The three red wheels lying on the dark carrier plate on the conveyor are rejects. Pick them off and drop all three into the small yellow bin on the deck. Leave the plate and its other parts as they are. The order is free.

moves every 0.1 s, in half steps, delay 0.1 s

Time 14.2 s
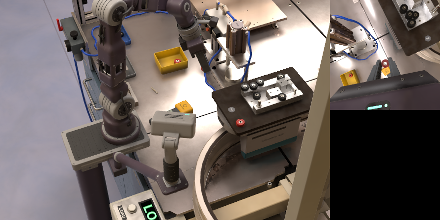C547 R518808584531595504516499401024e454718545

R442546607503488501500
R442548607503488501500
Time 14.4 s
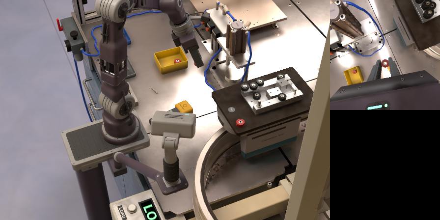C547 R513812594531595505519499402024e456719548

R443550604503488501500
R443552604503488501500
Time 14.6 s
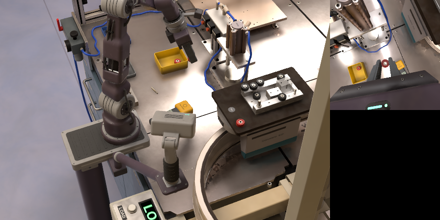C547 R508816604531595506523499403024e458720554

R443554604502488499500
R445556604504488499500
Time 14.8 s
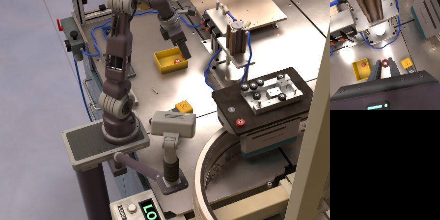C547 R503821613531595507526499403024e461721561

R447560601504488499500
R450564598503488501500
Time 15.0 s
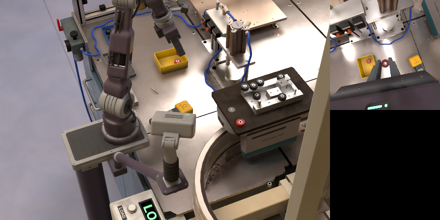C547 R497826623532594509530499404024e462724569

R456568592503490501500
R465574579503492501500
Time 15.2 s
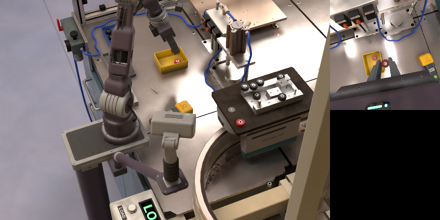C547 R493832632532594510533499406024e463728578

R477570560502494499500
R489558537502496499500
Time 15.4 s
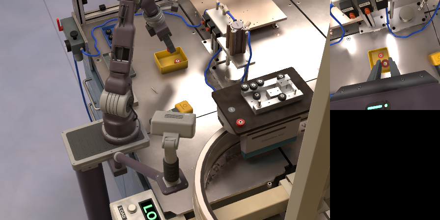C547 R489838640531594511535499406024e463733586

R495540518
hold
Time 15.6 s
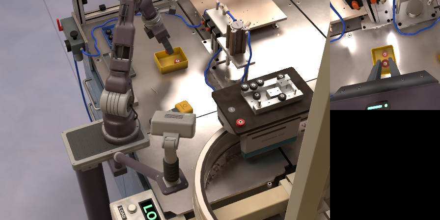C547 R488844644531594511536499407024e462737592

hold
hold
